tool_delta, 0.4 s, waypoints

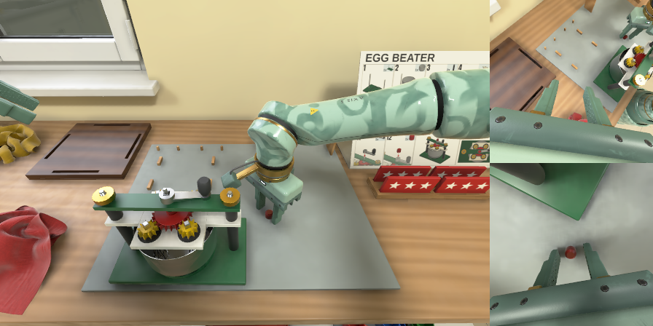R 51 411 301, 0 100 -1, -63 1 77, 40. L -367 189 347, 53 80 29, 48 0 -88, 42. Base. Head 0 42. Camera 1279, 0 67 74, 100 0 0

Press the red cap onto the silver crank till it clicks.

R500500505500500500500 L500500500 B500500500
